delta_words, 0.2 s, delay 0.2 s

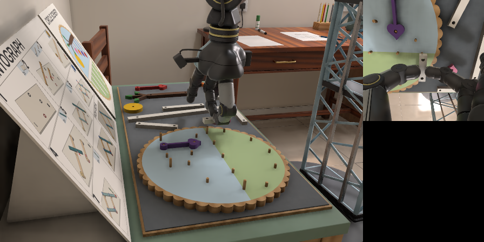R 85 305 689, -2 100 5, -23 -5 97, 7, tips 0 -17 158, 30 111 168, 0 13 160, -30 111 168. Camera 1123, 1 42 91, 100 -2 0

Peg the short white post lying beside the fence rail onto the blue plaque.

R right 2 down 8 near 1 close 7t500502500i500500500m500498499
